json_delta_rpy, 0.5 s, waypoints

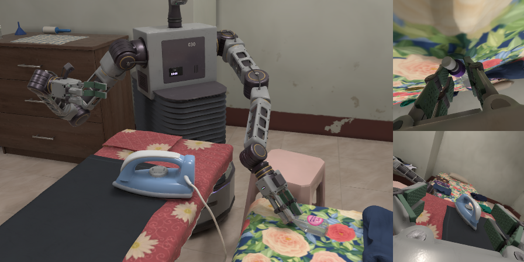R 410 -475 419, 79 61 -7, 62 -78 12, 112. L 837 27 41, 72 18 -67, -23 97 1, 30. Camera 1624 -718 781, -82 42 -39, 46 89 -2

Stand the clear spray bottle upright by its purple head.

{"right": {"position": {"x": 1.3, "y": -0.2, "z": -0.5}}, "left": {"position": {"x": -19.4, "y": 5.9, "z": -2.6}, "rotation": {"roll": -0.7, "pitch": 0.9, "yaw": -2.9}, "grip": 0.19}}
